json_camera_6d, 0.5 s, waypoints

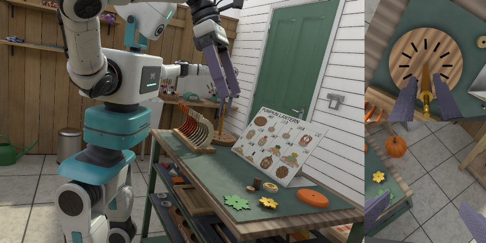R 120 -77 640, 32 95 3, -38 16 -91, 128. L 251 -39 1551, -16 96 24, 85 25 -46, 30. Base. Camera 459, 16 -96 -24
{"right": {"position": [0.120, -0.077, 0.640], "rotation": [0.867, -0.278, -0.413, -0.383, 0.157, -0.910], "gripper": 0.128}, "left": {"position": [0.251, -0.039, 1.551], "rotation": [0.502, -0.131, 0.855, 0.850, 0.254, -0.461], "gripper": 0.030}, "base": [0.000, 0.000, 0.000]}

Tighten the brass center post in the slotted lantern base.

{"right": {"position": [0.120, -0.077, 0.640], "rotation": [0.867, -0.278, -0.413, -0.383, 0.157, -0.910], "gripper": 0.128}, "left": {"position": [0.250, -0.039, 1.550], "rotation": [-0.593, -0.281, 0.755, 0.791, -0.026, 0.611], "gripper": 0.030}, "base": [0.000, 0.000, 0.000]}
